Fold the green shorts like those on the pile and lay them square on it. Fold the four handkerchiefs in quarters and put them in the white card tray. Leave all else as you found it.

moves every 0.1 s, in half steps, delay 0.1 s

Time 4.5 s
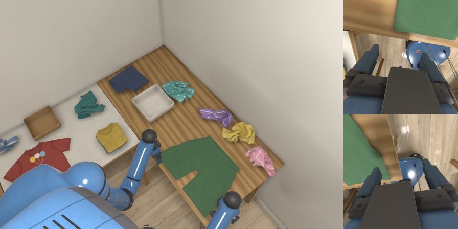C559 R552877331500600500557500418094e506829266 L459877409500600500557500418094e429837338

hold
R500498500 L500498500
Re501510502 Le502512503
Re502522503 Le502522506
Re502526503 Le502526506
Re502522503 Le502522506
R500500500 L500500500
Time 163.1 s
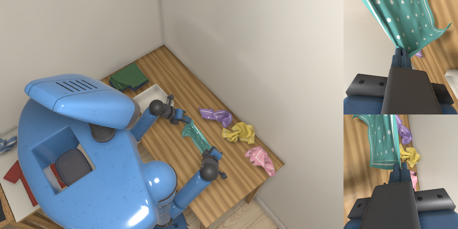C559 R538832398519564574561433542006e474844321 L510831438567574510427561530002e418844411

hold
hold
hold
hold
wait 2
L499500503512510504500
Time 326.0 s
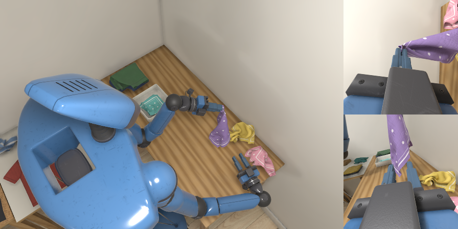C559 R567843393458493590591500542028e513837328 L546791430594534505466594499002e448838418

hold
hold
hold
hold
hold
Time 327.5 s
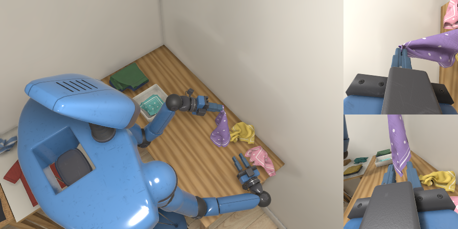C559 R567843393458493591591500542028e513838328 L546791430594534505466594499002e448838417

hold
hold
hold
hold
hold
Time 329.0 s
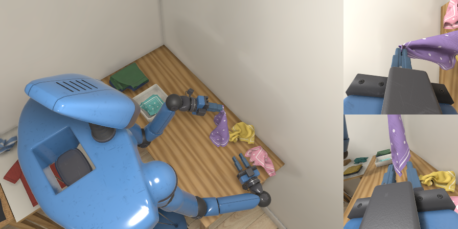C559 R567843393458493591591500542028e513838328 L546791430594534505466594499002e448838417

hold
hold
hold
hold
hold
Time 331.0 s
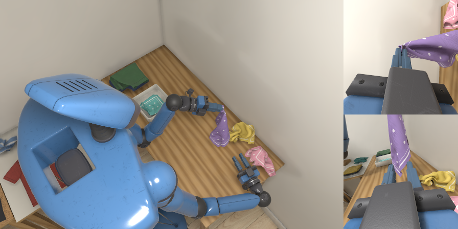C559 R567843393458493591591500542028e513838328 L546791430594534505466594499002e448838417

L500498500453482497500
L500498500438476496500
L500500500427474497500
L500500500422472497500
R500498500 L498500501421472495500
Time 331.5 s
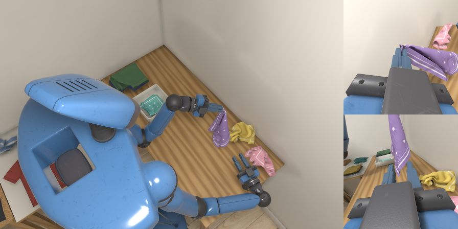C559 R567843393458493591591500542028e513838328 L547791430594534505473581448002e448838417

L498500501419472495500
L500498500419470495500
L499498498420470497500
L499500498420472497500
L500500500420472497500
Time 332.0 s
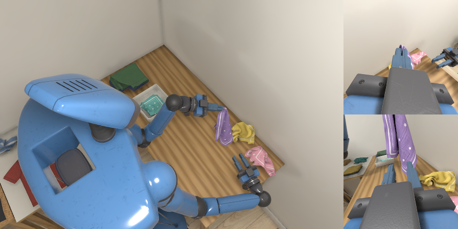C559 R567843393458493591591500542028e513838328 L546791430594534505498520402002e448838417

L500500500420472497500
L500498500419470495500
L500500500419470495500
L500500500420472497500
L498500501421472495500
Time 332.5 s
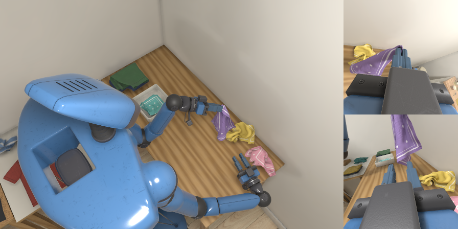C559 R567843393458493591591500542028e513838328 L547791430594534505525440425002e448838418

L498498501424472496500
L499498498427474497500
L499498498434476497500
L500500500446480497500
L500500500463486498500
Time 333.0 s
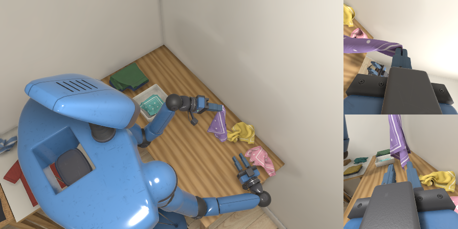C559 R567843393458493591591500542028e513837328 L546791430594534505534408482002e448838417

L500500500480492498500
hold
hold
hold
hold
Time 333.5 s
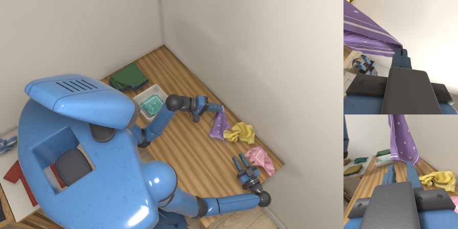C559 R567843393458493591591500542028e513838328 L547791430594534505534406501002e448838417

hold
hold
hold
hold
hold
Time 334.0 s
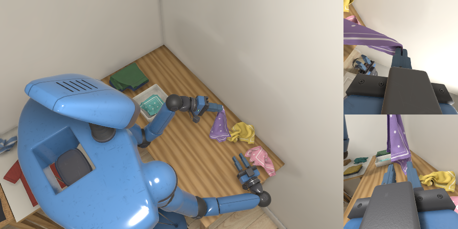C559 R567843393458493591591500542028e513837328 L546791430594534505534406501002e448838417

hold
hold
hold
hold
hold
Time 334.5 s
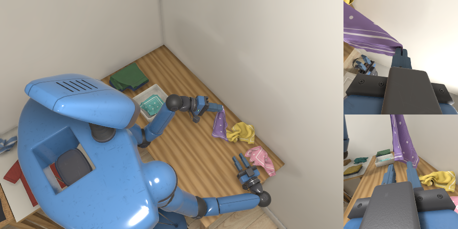C559 R567843393458493591591500542028e513838328 L547791430594534505534406501002e448838417

hold
hold
hold
hold
hold
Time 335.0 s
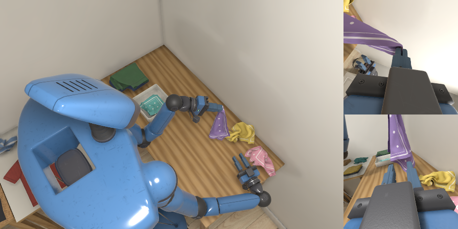C559 R567843393458493591591500542028e513838328 L547791430594534505534406501002e448838417

hold
hold
hold
hold
hold
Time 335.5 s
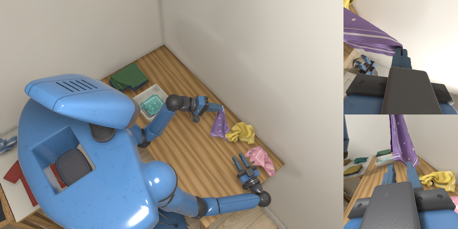C559 R567843393458493591591500542028e513838328 L547791430594534505534406501002e448838417

hold
hold
hold
hold
hold
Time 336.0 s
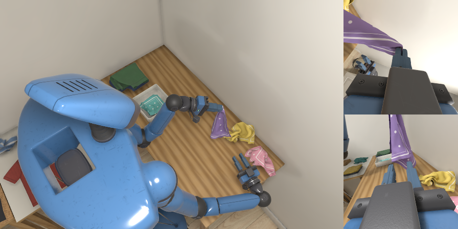C559 R567843393458493591591500542028e513838328 L547791430594534505534406501002e448838417

hold
hold
hold
hold
hold
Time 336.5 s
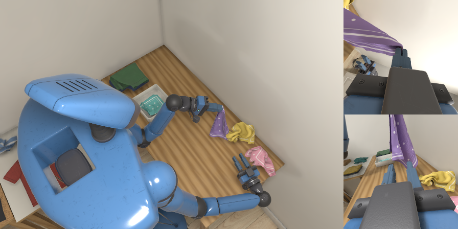C559 R567843393458493591591500542028e513838328 L547791430594534505534406501002e448838417

hold
hold
hold
hold
hold
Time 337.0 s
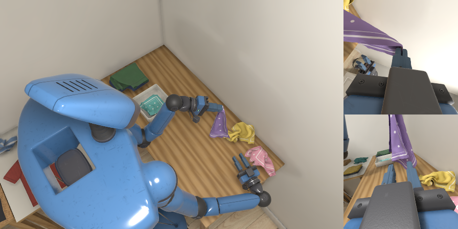C559 R567843393458493591591500542028e513838328 L547791430594534505534406501002e448838417

hold
hold
hold
hold
hold
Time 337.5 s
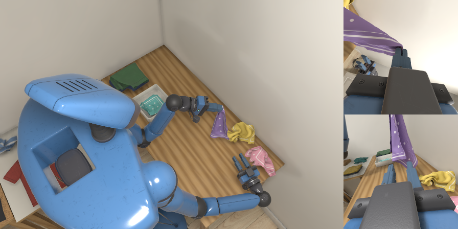C559 R567843393458493591591500542028e513838328 L547791430594534505534406501002e448838417

hold
hold
hold
hold
hold
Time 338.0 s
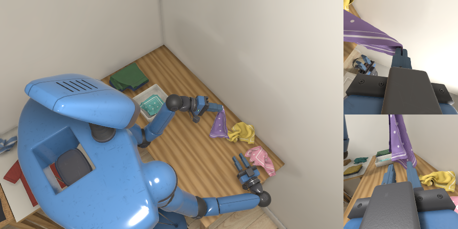C559 R567843393458493591591500542028e513838328 L547791430594534505534406501002e448838417

hold
hold
hold
hold
hold
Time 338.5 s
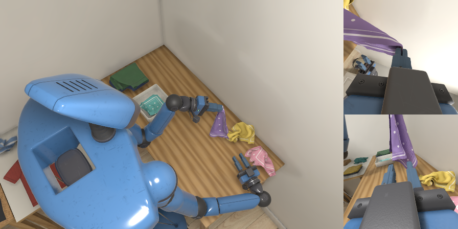C559 R567843393458493591591500542028e513838328 L547791430594534505534406501002e448838417

hold
hold
hold
hold
hold
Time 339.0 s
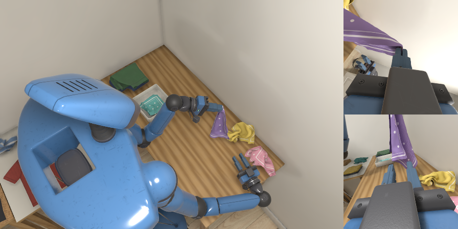C559 R567843393458493591591500542028e513837328 L547791430594534505534406501002e448838417

hold
hold
hold
hold
hold
hold
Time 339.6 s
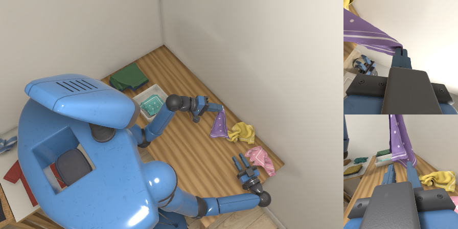C559 R567843393458493591591500542028e513838328 L547791430594534505534406501002e448838417

hold
hold
hold
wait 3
R498500501
R498502511503496501500
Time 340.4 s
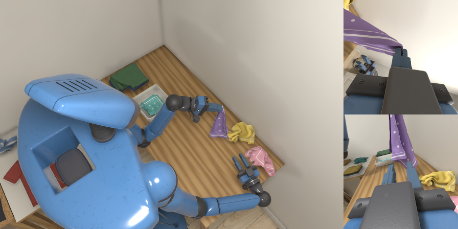C559 R567843393458493591591500542028e513838328 L547791430594534505534406501002e448838417

R494506525507492503500
R494510539508488505500
R492512550509486506500
R489512554511484507500
R489514554511484507500
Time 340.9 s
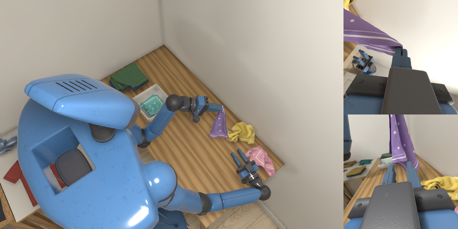C559 R565845401451486586587500550028e519834333 L546791430594534505534406501002e448838417

R491510549510486505500
R487506544508488505500
R483498537504492502500
R479492530
R478492526
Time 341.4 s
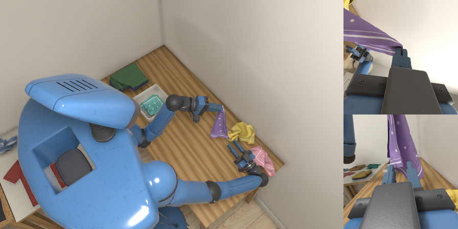C559 R562847414442476577580500560028e529826343 L547791430594534505534406501002e448838417

R478492526
R485492521
R488496515
R495496508
R498498501
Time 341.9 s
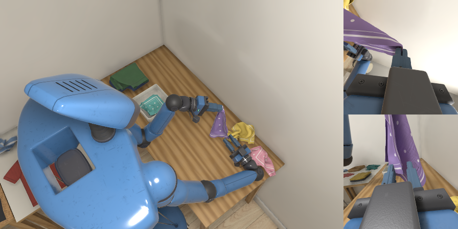C559 R557845420442476578580500560028e524829344 L546791430594534505534406501002e448838417

hold
hold
R500498500500500500472
hold
R500500500
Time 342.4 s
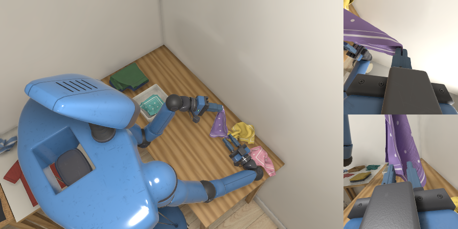C559 R557845421442476578580500560028e524830344 L546791430594534505534406501002e448838417

hold
hold
hold
hold
hold
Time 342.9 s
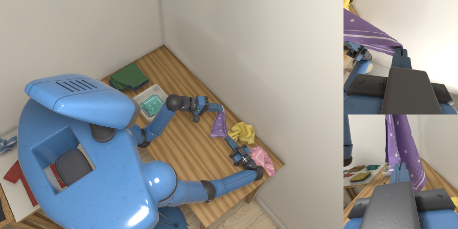C559 R557845421442476578580500560002e524829344 L547791430594534505534406501002e448838417

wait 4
R502496489498504494500 L498504494497500502500
R503492475494508487500 L496508486495500503500
R505488459491510482500 L493512478493500504500
R506484449489512476500 L493516474490500506500
R508484445489512471500 L492518472490500506500
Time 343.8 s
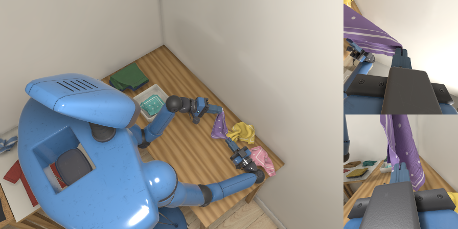C559 R558844416444485581583495556002e518834339 L546793428593536504536407504002e447838416

R509484447489512471500 L493518474490500506500
R509482447488514474500 L494518473490502506500
R509482447488514474500 L494518473490502506500
R510484444487512473500 L493518474490500506500
R510484444487512473500 L493518474490500506500
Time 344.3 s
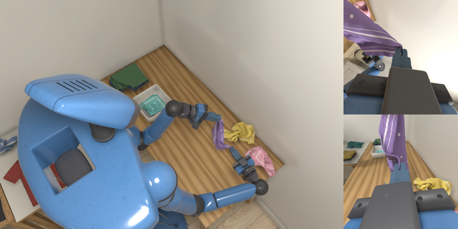C559 R560839400454509589586479546002e509839330 L544798420591542499542410513002e445839414

R510482444490514473500 L494518473490500506500
R512482445490514473500 L493518471490500506500
R512482445487512473500 L492518472490500506500
R511482446487512473500 L493520474490500506500
R505488445487514473500 L489524471490500506500
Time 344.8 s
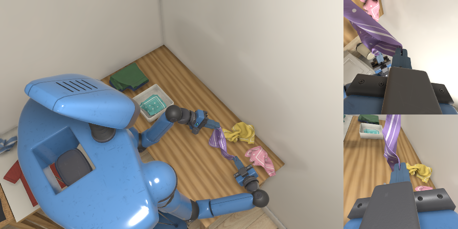C559 R564834383473531591583459538002e503841324 L542804412588548495547415522002e442840411

R498494444487514473500 L483528470490502506500
R493494445487512473500 L481530470490502506500
R493494445488512474500 L481530470490500506500
R495494447488512474500 L482530469490500506500
R496494446487514473500 L482532469490500506500
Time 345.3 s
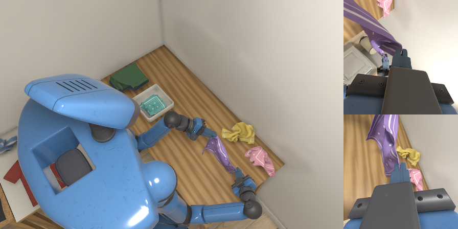C559 R563832369493545589576444534002e497843322 L538812404585552490552420529002e436842410

R495494444487514473500 L482532469490500506500
R495492444489512471500 L482530469490500506500
R495492444487512473500 L481530470490502506500
R495492444487514473500 L481530470490502506500
R497492443487514473500 L482530469490500506500
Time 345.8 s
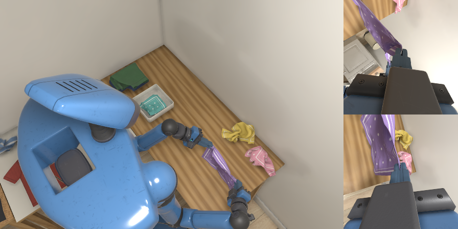C559 R562830353518554582563430533002e488844321 L533820395582556484557426536002e428843409

R496492446488512474500 L482528469490500506500
R498492456492510479500 L485524476492500505500
R498494468493508485500 L489516483495500503500
R499498484495504492500 L495510492
R501500494498502497500
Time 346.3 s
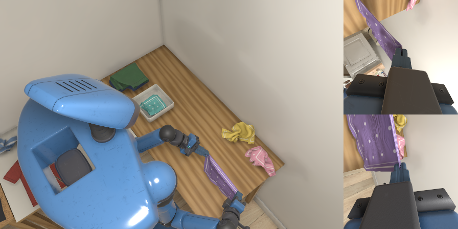C559 R561828340538556574550420534002e481844322 L529827388579558479560432542002e422844409

hold
hold
hold
hold
hold
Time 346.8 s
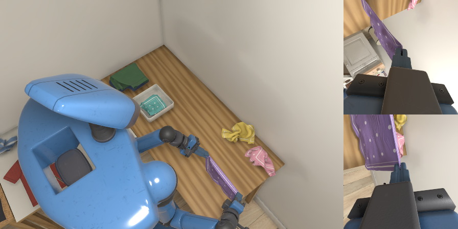C559 R561828339539556573549420535002e480844322 L529828387579558479561433542002e421844409

hold
L499498506
hold
hold
hold
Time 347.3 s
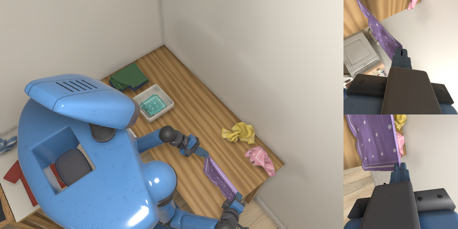C559 R561828339539556573549420535002e480844322 L529828387579558479561433542002e421844409

hold
hold
hold
hold
hold
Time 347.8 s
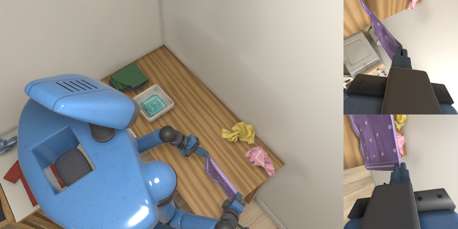C559 R561828339539556573549420535002e480844322 L529828387579558479561433542002e421844409

hold
hold
hold
hold
hold
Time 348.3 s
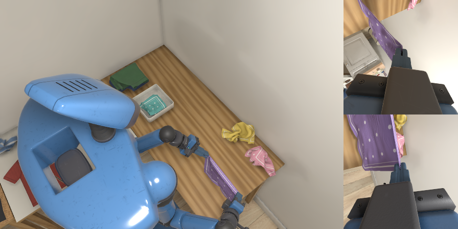C559 R561828339539556573549420535002e480844322 L529828387579558479561433542002e421844409

hold
hold
hold
hold
R500522496 L498522497
